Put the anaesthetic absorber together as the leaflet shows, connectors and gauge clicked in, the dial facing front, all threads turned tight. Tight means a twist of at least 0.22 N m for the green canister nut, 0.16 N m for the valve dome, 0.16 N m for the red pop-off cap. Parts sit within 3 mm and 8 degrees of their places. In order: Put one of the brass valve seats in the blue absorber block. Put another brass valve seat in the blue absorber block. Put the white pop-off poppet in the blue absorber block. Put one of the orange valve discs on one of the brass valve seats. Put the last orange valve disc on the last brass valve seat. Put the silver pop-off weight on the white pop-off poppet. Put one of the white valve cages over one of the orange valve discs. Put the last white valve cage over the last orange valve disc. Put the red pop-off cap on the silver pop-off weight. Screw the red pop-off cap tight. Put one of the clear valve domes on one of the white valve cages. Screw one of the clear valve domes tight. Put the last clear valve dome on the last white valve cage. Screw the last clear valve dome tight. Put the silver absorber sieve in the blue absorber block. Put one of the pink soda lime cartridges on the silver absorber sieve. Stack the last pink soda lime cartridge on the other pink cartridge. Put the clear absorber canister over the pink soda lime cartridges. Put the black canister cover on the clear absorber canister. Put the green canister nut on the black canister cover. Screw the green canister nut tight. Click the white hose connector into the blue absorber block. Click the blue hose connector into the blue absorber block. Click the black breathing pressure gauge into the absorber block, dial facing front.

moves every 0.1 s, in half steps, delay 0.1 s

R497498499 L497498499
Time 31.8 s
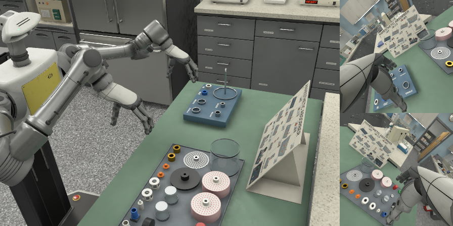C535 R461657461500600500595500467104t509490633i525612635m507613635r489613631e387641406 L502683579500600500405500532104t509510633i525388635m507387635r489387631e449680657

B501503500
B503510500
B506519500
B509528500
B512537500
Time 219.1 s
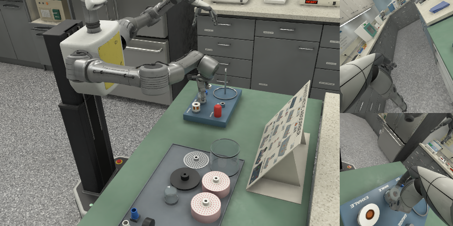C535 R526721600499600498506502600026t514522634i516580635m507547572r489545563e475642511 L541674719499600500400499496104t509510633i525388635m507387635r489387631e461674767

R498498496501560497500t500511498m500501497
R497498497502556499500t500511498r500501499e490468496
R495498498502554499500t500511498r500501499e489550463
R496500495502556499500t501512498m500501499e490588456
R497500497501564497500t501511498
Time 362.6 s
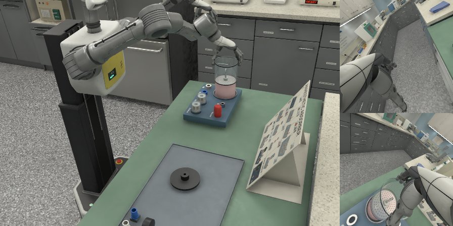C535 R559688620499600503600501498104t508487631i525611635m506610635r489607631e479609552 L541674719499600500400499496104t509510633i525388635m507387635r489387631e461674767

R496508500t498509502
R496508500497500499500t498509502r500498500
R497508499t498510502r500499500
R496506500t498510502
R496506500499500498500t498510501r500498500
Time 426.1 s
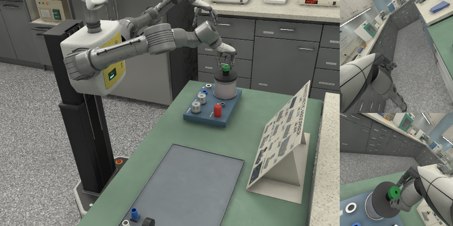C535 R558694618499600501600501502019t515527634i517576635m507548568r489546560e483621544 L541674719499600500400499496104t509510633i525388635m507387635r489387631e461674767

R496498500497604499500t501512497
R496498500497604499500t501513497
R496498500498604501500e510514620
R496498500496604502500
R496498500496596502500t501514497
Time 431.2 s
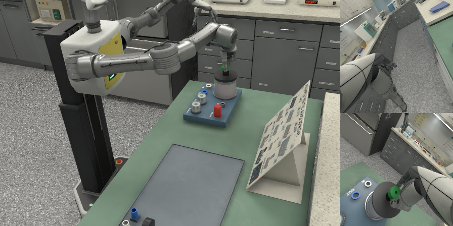C535 R558694618499600498548502588019t515527634i516576635m507547572r489544564e484633534 L541674719499600500400499496104t509510633i525388635m507387635r489387631e461674767

R493498499502584499500t501514497m500501497
R494498501499584498500t501514497r500501498
R494498501499586498500t501513497
R496498500500596500500t501513497m500501499r499502499
R496498500500602500500t500513497
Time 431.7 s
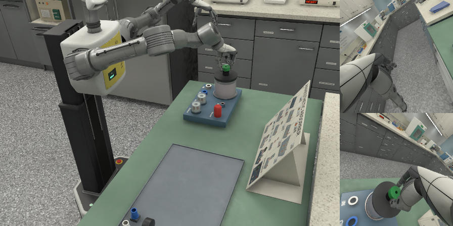C535 R558694618499600500597501525019t515527634i516576636m507548568r489546561e483621542 L541674719499600500400499496104t509510633i525388635m507387635r489387631e461674767

R496498500497604499500t501513497
R496498500497606499500t501513497e511494608
R497498499497604499500t501513497
R497498499496604500500t501514497
R497498499496606502500t501514497e505536624
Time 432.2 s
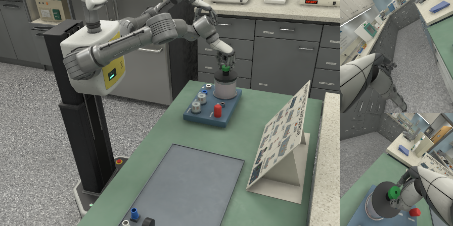C535 R558694618500600502575501434020t515526634i516575635m507549567r488547560e486621567 L541674719499600500400499496104t509510633i525388635m507387635r489387631e462674767

R496500500498586501500t501515496
R493500499497544499500t501515497
Rt501515496
R495498498t501515497
Rt501515497
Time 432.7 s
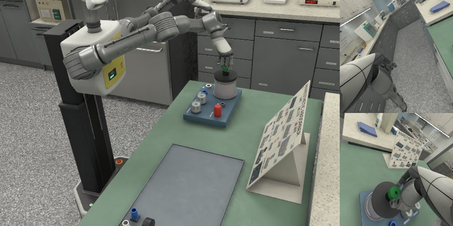C535 R558694618501600501535500406020t515526634i516575635m507549567r488547560e486625579 L541674719499600500400499496104t509510633i525388635m507387635r489387631e462674767

Rt501508498i501492498
R495498498500498500500t500501500i500499500
R497498497500496500500t500499500i500501500
R497498497500496500500
R497498497500478500500t500499500
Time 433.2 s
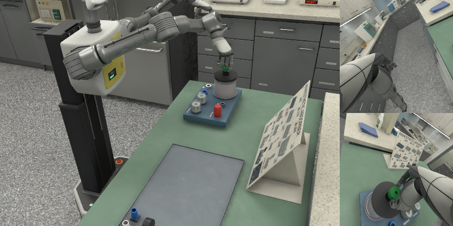C535 R558694618500600500537500407022t514524634i516577636m507549567r488547560e486625579 L541674719499600500400499496104t509510633i525388635m507387635r489387631e461674767

R497498499500438500500t500499500i500501500
R497498497500408500500t499496500i500504500e497470412
R496498495502398499500t499496500
R495496498503396501500m500499502r500499502e493492397
R496496500503396501500t500499500m500499506r500498505
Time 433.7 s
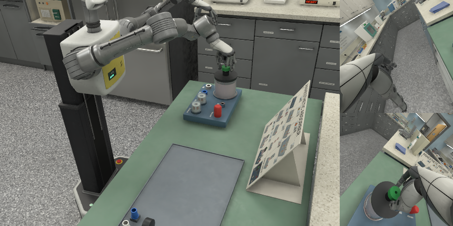C535 R558694618499600499592500461028t514520634i516581636m507549568r488547561e484619556 L541674719500600500400499496104t509510633i525388635m507387635r489387631e461674767

R498498501504398500500r500499506e492518405
R497498499504398500500m500500507r500499506
R497496497504400498500m500500506r501499505
R498496496504408498500m500500506r501498504e496526454
R499496498504416500500i500499500r500499503
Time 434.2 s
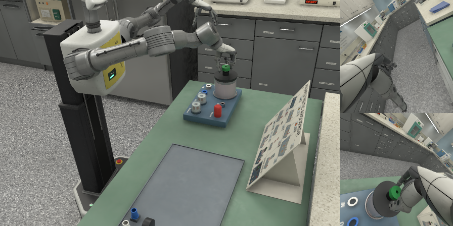C535 R557695618499600498586501551028t514520634i516581636m507547578r489544569e482624536 L541674719500600500400499496104t509510633i525388635m507387635r489387631e461674767

R500494500504418500500r500499502
R498494501504418498500e524596490
R499498498502414499500
R500500496501406502500
R497498499501402502500
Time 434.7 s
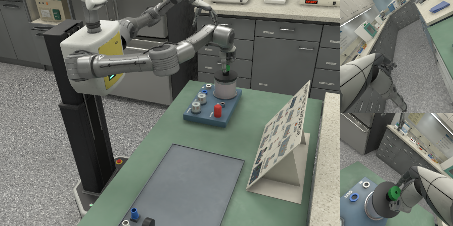C535 R558694617501600499521501598028t514520634i516580636m507548580r489543571e487643538 L541674719500600500400499496104t509510633i525388635m507387635r489387631e461674767

R496498502501406502500
R494498502501418502500
R492498501501450502500
R491500499499482503500
hold
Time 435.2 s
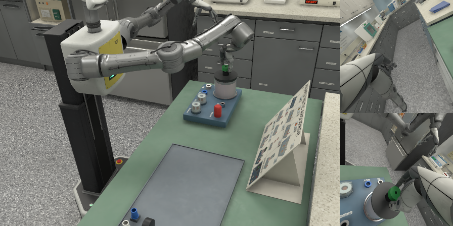C535 R558694618500600500464500593028t514520634i516581636m507548580r489543571e491648560 L541674719499600500400499496104t509510633i525388635m507387635r489387631e461674767

hold
Rt500502500i500498500
Rt501505500i500494500
Rt501505500
Rt501505500i500494500
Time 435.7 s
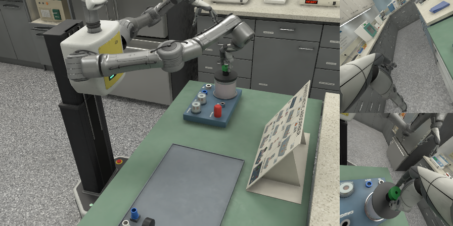C535 R558694618499600500464500593022t514524634i516577636m507548580r489543571e491648561 L541674719499600500400499496104t509510633i525388635m507387635r489387631e461674767

Rt501504500i500499500
Rt500504499i500494499
Rt500509498i501488497m500499497r500500497
Rt501513497i502483496
R495496498499506498500t500513497m500500496r500500497
R497496497499538498500t501514497i502484496m500500497r500500497e496490439
R496496495500572500500t501514497m500500497r500500497
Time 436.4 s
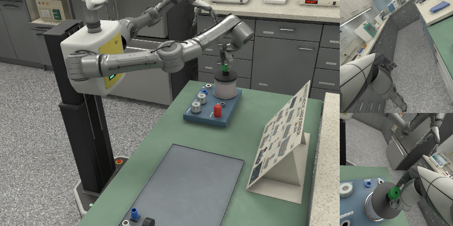C535 R558694618500600499476501597019t514525634i517574635m507547576r489543568e491647554 L541674719499600499400499496104t509510633i525388635m507387635r489387631e461674767

R495496493502592499500t501515496m500500497r500500497e475466387
R496496495502600499500t501514497m500500497r500501497e471440412
R495496498502598499500t500514497m500500497r500501497
R493496499504590498500t500513497m500500497r500501497
R495496498503584497500t500513497m500500497
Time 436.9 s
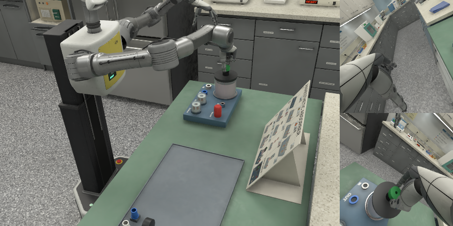C535 R558694618499600499559501581019t515526634i516575635m507547571r489544563e484630534 L541674719499600500400499496104t509510633i525388635m507387635r489387631e461674767

R495498498501582497500t500513497m500501497r500501498
R493498499500584500500t500513497e497466528
R493498499500590500500t500513497m500501499r500501499
R495498498499598498500t500513497r500502499
R496498500499602498500t500512497e511482587
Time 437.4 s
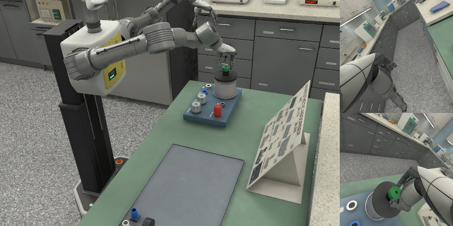C535 R558694618499600501600501510019t515527634i516576636m507548568r489546560e483619543 L541674719499600500400499496104t509510633i525388635m507387635r489387631e461674767

R496498500497604499500t500513497
R496498500498604501500t500513497
R497498497498606501500t500513497e511510617
R495498498496604502500t500513497
R496498500496602502500t500514497
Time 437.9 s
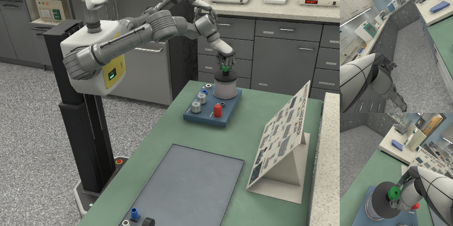C535 R558694618500600502563501422020t514526634i516574635m507548568r489547560e485619570 L541674719499600500400499496104t509510633i525388635m507387635r489387631e462674767

R494498501496574502500t500515497
R493498499497532499500t500515497
Rt500515497
Rt500515497
R495498498500500500500t500515496
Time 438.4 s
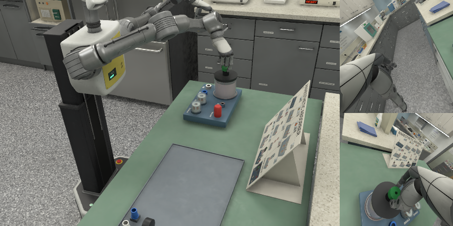C535 R558694618501600501534500406020t514525634i516574635m507548568r489547560e485624580 L541674719499600500400499496104t509510633i525388635m507387635r489387631e461674767

Rt500515496
Rt500515496
Rt500515497
Rt500515497
Rt500508499i501493499
R496498500500496500500t500500499i500500501
Rt500499500i500501500
R496498500498496501500
